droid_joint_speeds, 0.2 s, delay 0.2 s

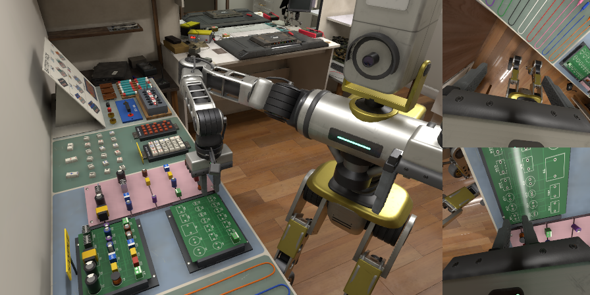R joints 123 82 -121 140 -85 88 -8, 280 -283 57, 0 1 -100, 91 -42 0, 24. L joints 155 36 -121 95 140 -100 49, 361 180 327, 0 0 -100, 0 -100 0, 110. Torso joints 329. Base. Camera 742 162 639, -62 -54 -57, -66 75 0

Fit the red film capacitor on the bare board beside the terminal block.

[-0.11, 0.88, 0.26, -0.11, -0.26, 0.39, -0.91, 0.78, 0.00, 0.00, 0.00, 0.00, 0.00, 0.00, 0.00, 0.00, 0.000, 0.000, 0.000, 0.00]
